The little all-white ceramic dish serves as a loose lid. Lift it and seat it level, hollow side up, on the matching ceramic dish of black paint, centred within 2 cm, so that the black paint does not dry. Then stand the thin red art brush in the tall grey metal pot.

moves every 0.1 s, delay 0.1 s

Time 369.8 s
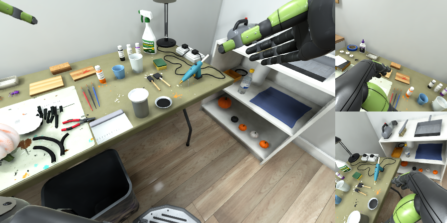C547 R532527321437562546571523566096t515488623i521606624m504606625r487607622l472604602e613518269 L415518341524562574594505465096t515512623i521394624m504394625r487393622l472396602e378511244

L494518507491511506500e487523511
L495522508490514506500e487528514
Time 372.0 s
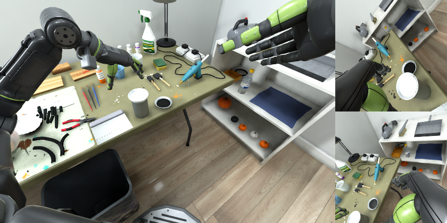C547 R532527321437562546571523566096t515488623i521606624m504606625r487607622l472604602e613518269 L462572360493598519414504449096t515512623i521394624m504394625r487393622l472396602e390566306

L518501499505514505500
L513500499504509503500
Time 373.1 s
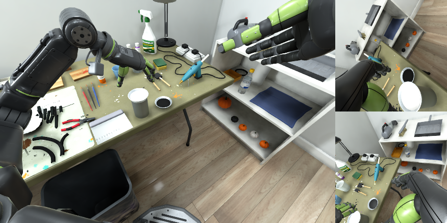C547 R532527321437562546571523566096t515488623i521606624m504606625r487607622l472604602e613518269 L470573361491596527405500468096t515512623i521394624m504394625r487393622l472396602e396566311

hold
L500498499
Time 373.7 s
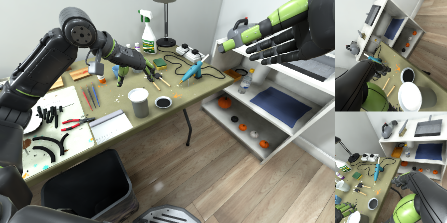C547 R532527321437562546571523566096t515488623i521606624m504606625r487607622l472604602e613518269 L470573361491596527405500468096t515512623i521394624m504394625r487393622l472396602e396566311

L497525506
L497528507
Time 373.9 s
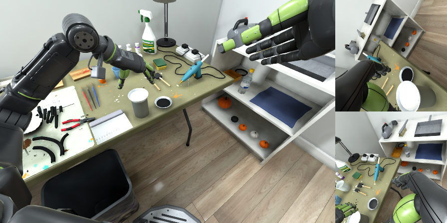C547 R532527321437562546571523566096t515488623i521606624m504606625r487607622l472604602e613518269 L469577362491596527405500468096t515512623i521394624m504394625r487393622l472396602e395567310

L497527507
L497523506
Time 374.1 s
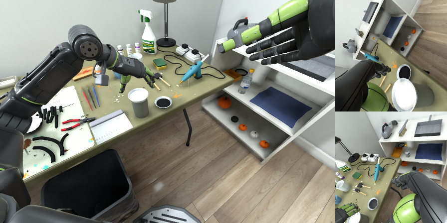C547 R532527321437562546571523566096t515488623i521606624m504606625r487607622l472604602e613518269 L469583364491596527405500468096t515512623i521394624m504394625r487393622l472396602e394570308

L498519505
L499513503
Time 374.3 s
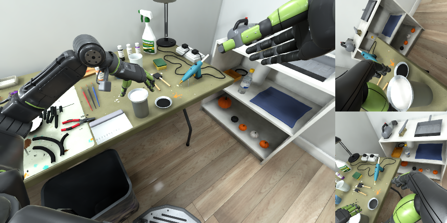C547 R532527321437562546571523566096t515488623i521606624m504606625r487607622l472604602e613518269 L468588365491596527405500468096t515512623i521394624m504394625r487393622l472396602e394572307

hold
L500500499
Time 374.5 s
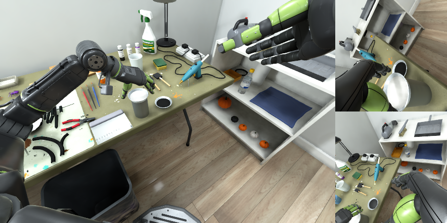C547 R532527321437562546571523566096t515488623i521606624m504606625r487607622l472604602e613518269 L468592366491596527405500468096t515512623i521394624m504394625r487393622l472396602e393573306

hold
hold
Lt500491501i500509501m500509500r500510500l500507504
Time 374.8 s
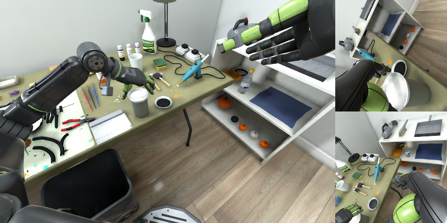C547 R532527321437562546571523566096t515488623i521606624m504606625r487607622l472604602e613518269 L468592366490596527405500468096t515512623i521394624m504394625r487393622l472396602e393574306

Lt500489501i500512501m500512500r500512500l500509505
Lt500493501i500512501m500512500r500512500l501509504
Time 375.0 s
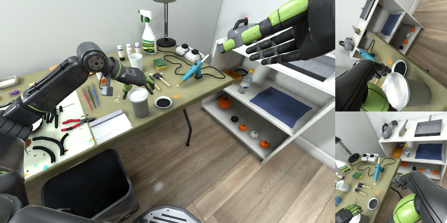C547 R532527321437562546571523566096t515488623i521606624m504606625r487607622l472604602e613518269 L468592366490596527405500468093t515507624i521400625m504398625r488399622l472399604e393574306

Lt500495500i500504500m500505500r500505500l501504502
Lm499500500r500503500l500502501
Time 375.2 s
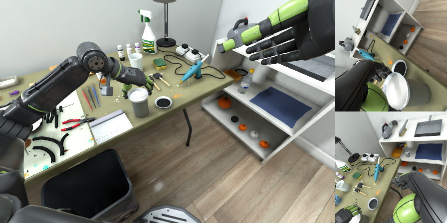C547 R532527321437562546571523566096t515488623i521606624m504606625r487607622l472604602e613518269 L468592366490596527405500468081t515503624i521407626m504406625r488406622l472405607e393574306

Lt500493501i500502500m500499500
Lt500489501i500505500m500502500r500504500l500504501
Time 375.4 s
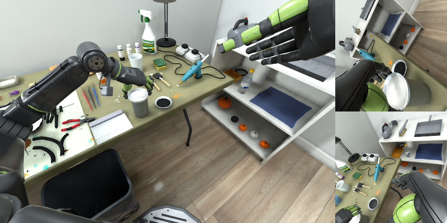C547 R532527321437562546571523566096t515488623i521606624m504606625r487607622l472604602e613518269 L468592366490596527405500468080t515501624i521407626m504405625r488407622l472405607e393574306

Lt500489501i500506501
Lt500489501i500507501m500504500r500503500l500503501
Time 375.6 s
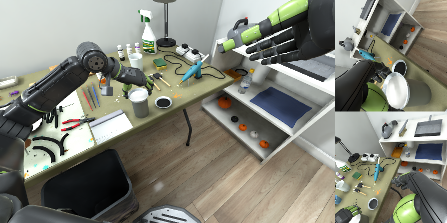C547 R532527321437562546571523566096t515488623i521606624m504606625r487607622l472604602e613518269 L468592366490596527405500468078t515499625i521407625m504405625r488409622l472408608e393574306

Lr500502500
Li499508500
Lt501490500
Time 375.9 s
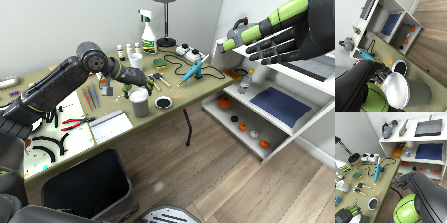C547 R532527321437562546571523566096t515488623i521606624m504606625r487607622l472604602e613518269 L468592366490596527405500468077t515498625i521407626m504406625r488411622l472410609e393574306

hold
hold
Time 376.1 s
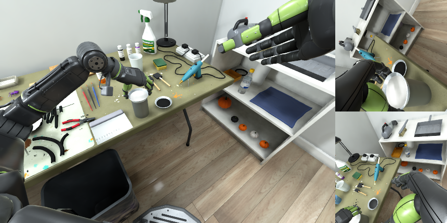C547 R532527321437562546571523566096t515488623i521606624m504606625r487607622l472604602e613518269 L468592366490596527405500468077t515499625i521408625m504406625r488411622l472410609e393574306

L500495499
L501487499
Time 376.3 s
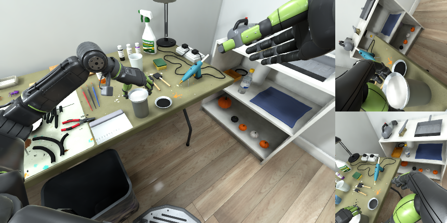C547 R532527321437562546571523566096t515488623i521606624m504606625r487607622l472604602e613518269 L468592366490596527405500468077t515499625i521408625m504406625r488411622l472410609e393574306

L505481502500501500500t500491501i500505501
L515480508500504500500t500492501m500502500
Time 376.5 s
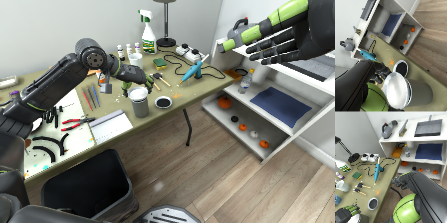C547 R532527321437562546571523566096t515488623i521606624m504606625r487607622l472604602e613518269 L468589366491596527405500468077t515499625i521408625m504406625r488411622l472410609e394573307

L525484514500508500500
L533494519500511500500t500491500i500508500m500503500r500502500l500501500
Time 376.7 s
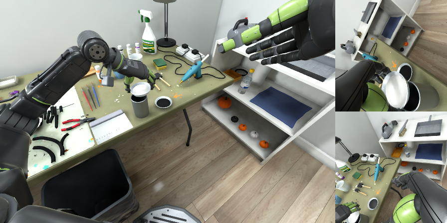C547 R532527321437562546571523566096t515488623i521606624m504606625r487607622l472604602e613518269 L472585369492596528404500472076t515498625i521408626m504407625r488411622l472410609e397572310

L536507521500512500500t500489500
L533519519501511500500r500501500
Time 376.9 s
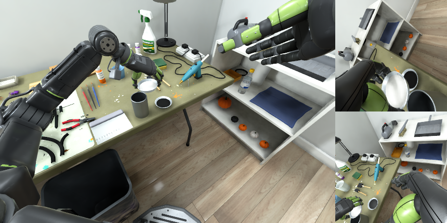C547 R532527321437562546571523566096t515488623i521606624m504606625r487607622l472604602e613518269 L479585373494596528402500480075t515498625i521408625m504408625r488412622l472411609e404571315

L526526515501510499500t500490501i500505501
L519530511501508499500t500494500i499504501m500501500
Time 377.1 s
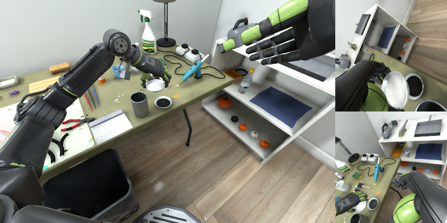C548 R532527321437562546571523566096t515488623i521606624m504606625r487607622l472604602e613518269 L486590377496596528401499488075t515498625i521408625m504408625r488413622l472411609e411573319

L515530508500506500500t500496500i499503501
L510524505500504500500t500495500i499505500
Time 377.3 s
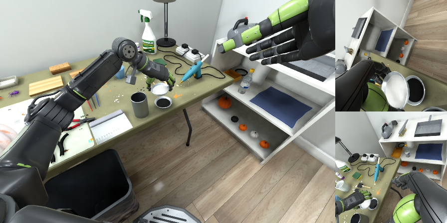C547 R532527321437562546571523566096t515488623i521606624m504606625r487607622l472604602e613518269 L490597380498596529400500494075t515498625i521408625m504408625r488413622l472411609e415576320

L506516502501502500500t500494500i500506500
L502507501i500504500
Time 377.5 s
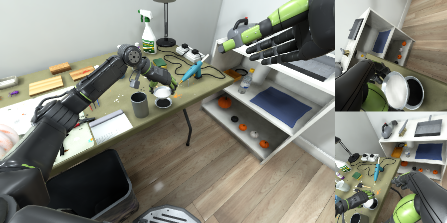C548 R532527321437562546571523566096t515488623i521606624m504606625r487607622l472604602e613518269 L492602381499596528400500497076t515499624i521408625m503408625r488413622l472411609e418578320

Lt500495501i500503501m501500500
Lt500497501i500502501
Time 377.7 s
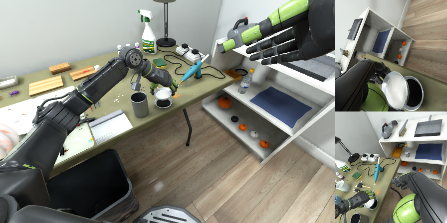C547 R532527321437562546571523566096t515488623i521606624m504606625r487607622l472604602e613518269 L492603381499596529400500497076t515498624i521408625m504408625r488413622l472411609e418579320

Lt500498500i500502500
L500501499t500496500i500504500
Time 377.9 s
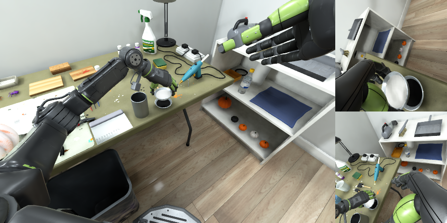C547 R532527321437562546571523566096t515488623i521606624m504606625r487607622l472604602e613518269 L492603381499596529400500497077t515499625i521408626m504407625r488413622l472411609e418579320

L500509499501500502500t501490500i499506500m500502500
L500516499501500503500i499506501
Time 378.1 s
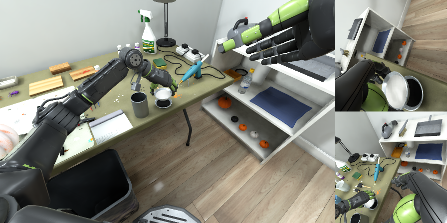C547 R532527321437562546571523566096t515488623i521606624m504606625r487607622l472604602e613518269 L492604381499596529400499497076t515499624i521408625m504407625r488413622l472411609e418579320

L500517499501500503500t501493501i499504501
L500514499t500496501i500503501m500501500
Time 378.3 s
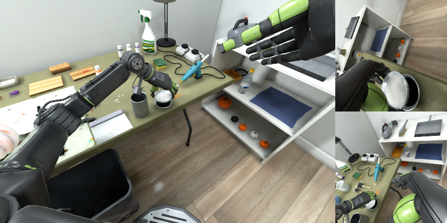C547 R532527321437562546571523566096t515488623i521606624m504606625r487607622l472604602e613518269 L492608381496595530400497497075t515498624i521408625m504407625r488413622l472411609e418580319

L500511499t500497500i500503500
L500508499t500495500i500505500
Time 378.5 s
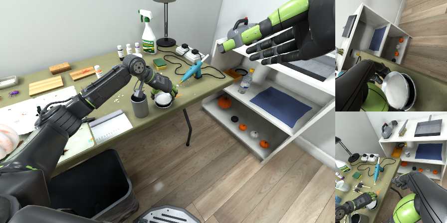C547 R532527321437562546571523566096t515488623i521606624m504606625r487607622l472604602e613518269 L492612381495595530400496497076t515499625i521408626m504407625r488413622l472411609e418581319

Lt500490500i500507500m500502500
L500500499i500505501
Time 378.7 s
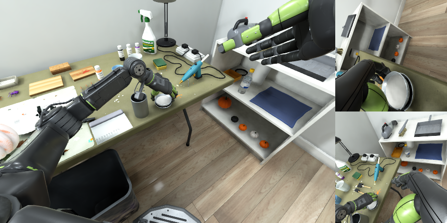C547 R532527321437562546571523566096t515488623i521606624m504606625r487607622l472604602e613518269 L492613381495595530400496497076t515499624i521408625m504408625r488413622l472411609e418582318

Lt500493501i500504501m500501500
Lt500496501i500503501
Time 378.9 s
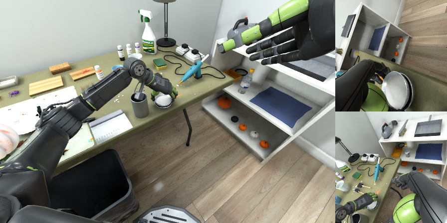C547 R532527321437562546571523566096t515488623i521606624m504606625r487607622l472604602e613518269 L492613381495595530400496497075t515498624i521408626m504408625r488413622l472411609e418583318

Lt500498500i500502500
Lt500499500i500501500m500501500
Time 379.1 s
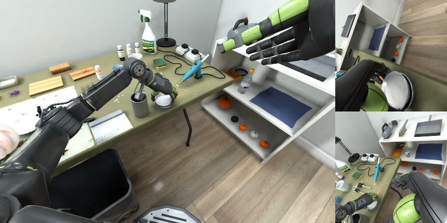C547 R532527321437562546571523566096t515488623i521606624m504606625r487607622l472604602e613518269 L492613381495595530400496497076t515499625i521408626m504408625r488413622l472411609e418583318

Lt500501500i500498500m500498500r500498500l500499500
Lt500503500i500496500m500496500r500496500l500498500
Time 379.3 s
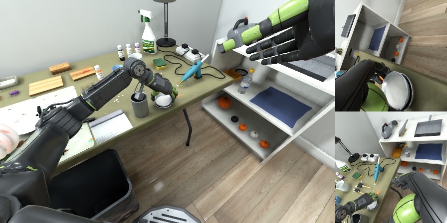C547 R532527321437562546571523566096t515488623i521606624m504606625r487607622l472604602e613518269 L492613381495595530400496497077t515499624i521407626m504408626r488413622l472411609e418583318

Lt500508500i500492500m500491500r500488500l500493497
Lt500513498i500491499m500488500r500485500l500488494
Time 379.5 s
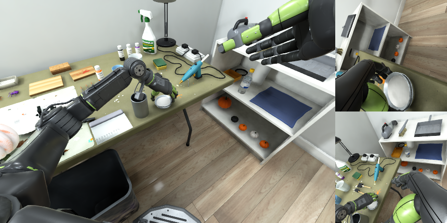C547 R532527321437562546571523566096t515488623i521606624m504606625r487607622l472604602e613518269 L492613381495595530400496497082t515501624i522404626m504405626r488410622l472409609e418583318

Li500493499
Lt500505499i500495499r500492500l500492496
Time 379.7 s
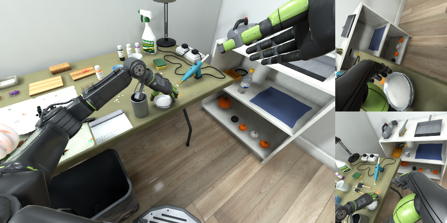C547 R532527321437562546571523566096t515488623i521606624m504606625r487607622l472604602e613518269 L492613381495595530400496497096t515510624i522398625m504397626r488399622l473404606e418583318

Lr500496500l499494497
Lr500497500l499494497
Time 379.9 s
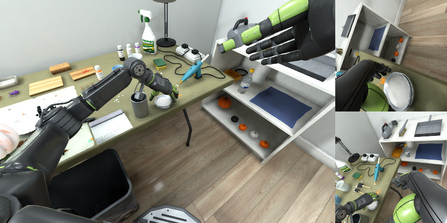C547 R532527321437562546571523566096t515488623i521606624m504606625r487607622l472604602e613518269 L492613381495595530400496497096t515513623i522395624m504394626r488395622l473401605e418583318

hold
hold
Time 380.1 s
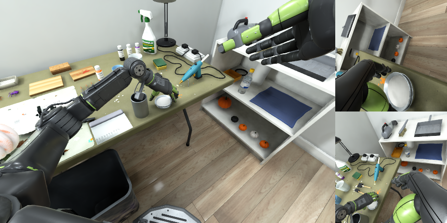C547 R532527321437562546571523566096t515488623i521606624m504606625r487607622l472604602e613518269 L492613381495595530400496497096t515513623i522395625m504394626r487393622l472397603e418583318

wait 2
L500496500
L500488500
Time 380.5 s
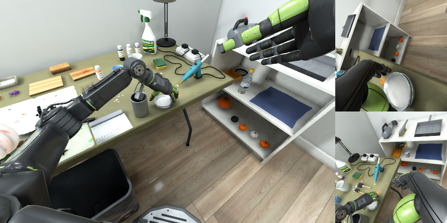C547 R532527321437562546571523566096t515488623i521606624m504606625r487607622l472604602e613518269 L492613381495595530400496497096t515512623i522396625m504394626r487393622l472395602e418583318

L498477500e499487505
L496466500
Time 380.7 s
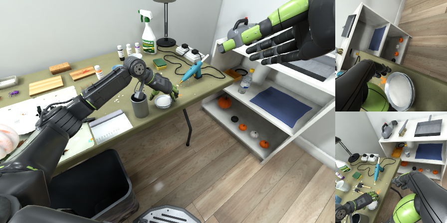C547 R532527321437562546571523566096t515488623i521606624m504606625r487607622l472604602e613518269 L492612381495595530400496497096t515512623i522396625m504394626r487393622l472395602e418582319

L492460500
L488458501
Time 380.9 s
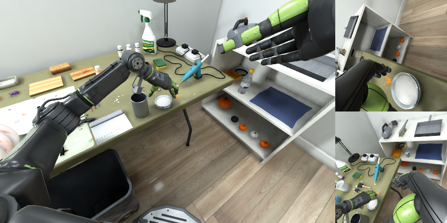C547 R532527321437562546571523566096t515488623i521606624m504606625r487607622l472604602e613518269 L491605382495595530400496497096t515512623i522396625m504394626r487393622l472395602e418578320

L488461502
L490471502
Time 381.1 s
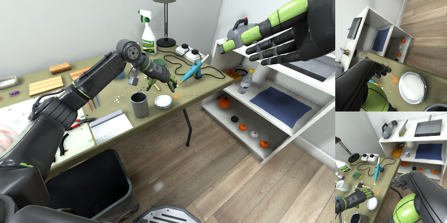C547 R532527321437562546571523566096t515488623i521606624m504606625r487607622l472604602e613518269 L489596382495595530400496497096t515512623i522396625m504394626r487393622l472395602e417574321

L494481501
L497491500
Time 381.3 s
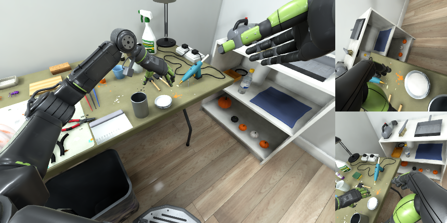C547 R532527321437562546571523566096t515488623i521606624m504606625r487607622l472604602e613518269 L487589383495595530400496497096t515512623i522396625m504394626r487393622l472395602e417571322

hold
hold
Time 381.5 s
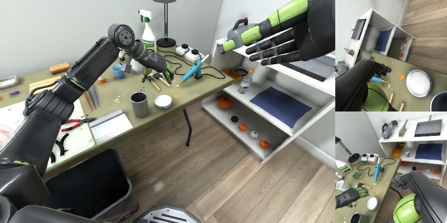C547 R532527321437562546571523566096t515488623i521606624m504606625r487607622l472604602e613518269 L486587383495595530400496497096t515512623i522396625m504394626r487393622l472395602e417570322

Li499499499
Li498499499m500510501r500505501l500501500
Li496498499m500537491r500529499l501515506
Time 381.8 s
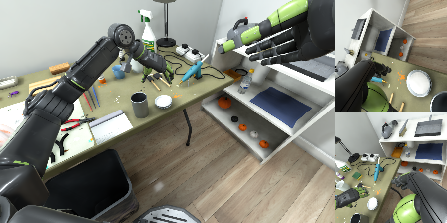C547 R532527321437562546571523566096t515488623i521606624m504606625r487607622l472604602e613518269 L486587383495595530400496497096t515512623i521396625m504394626r487393622l472395602e417570322

Li495497498m501556468r501560477l505546502
Lm502549455r502559451l507563478
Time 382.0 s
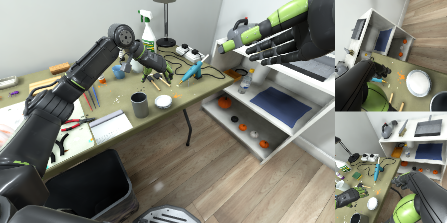C547 R532527321437562546571523566096t515488623i521606624m504606625r487607622l472604602e613518269 L486587383495595530400496497095t515512623i519398625m504407625r487402623l472399604e417570322

Lm502526463r503534450l506548454
Lm501507482r502509469l503521458
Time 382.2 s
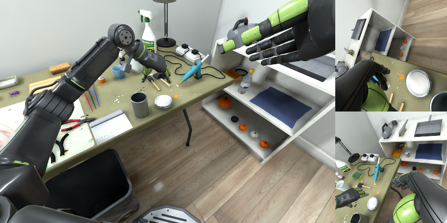C547 R532527321437562546571523566096t515488623i521606624m504606625r487607622l472604602e613518269 L486587383495595530400496497074t515512623i516398625m505449597r488451600l475441604e417570322

Lm501502493l500500479
Lm500500494r500500498l500498494
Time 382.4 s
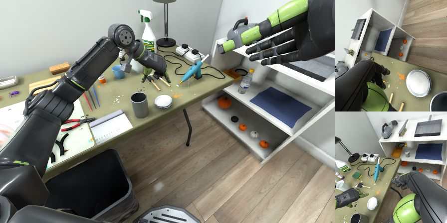C547 R532527321437562546571523566096t515488623i521606624m504606625r487607622l472604602e613518269 L486587383495595530400496497070t515512623i516399625m506456580r490459572l478462567e417570322

L496499500t500491501i499509500r500500496l501499496
L488501501500498500500t500488501i499511500l501500497
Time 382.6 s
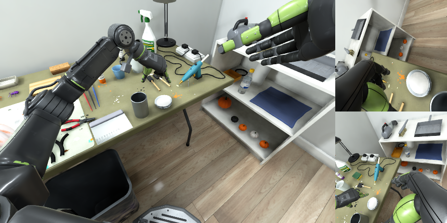C547 R532527321437562546571523566096t515488623i521606624m504606625r487607622l472604602e613518269 L486587383495595530400496497070t515512623i516399625m506457577r490460570l478461562e417570322

L477503503500496500500t500486501
L465504505501494499500t500489497i500510490
